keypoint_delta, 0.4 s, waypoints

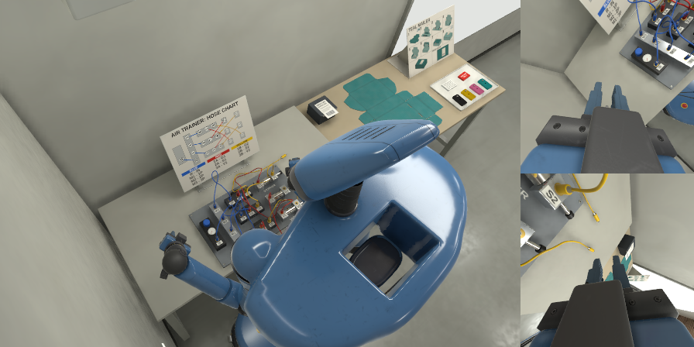R 214 1423 954, 10 59 80, -25 -76 60, 22. L -260 1279 524, -18 74 65, 81 49 -33, 22. Base. Camera 1586, 3 85 53, 100 -4 0

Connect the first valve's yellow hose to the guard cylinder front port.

R508526582576505456553534468 L500500500500501501500501501 B500500500
